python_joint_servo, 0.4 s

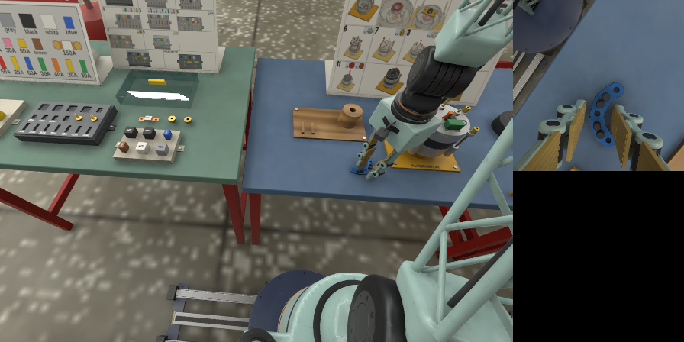R joints 15 27 143 0 10 47, 472 -116 824, 0 0 -100, 88 47 0, 38. Torso joints 28. Base. Camera 48 215 1443, 53 3 -85, 7 -100 0
arm.servo_j([0.257, 0.463, 2.502, 0.004, 0.176, 0.824])
arm.gripper.move(0.038)
torso.move(0.028)
base.move(0.000, 0.000, 0.000)

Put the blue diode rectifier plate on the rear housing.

arm.servo_j([0.257, 0.468, 2.502, 0.002, 0.172, 0.825])
arm.gripper.move(0.025)
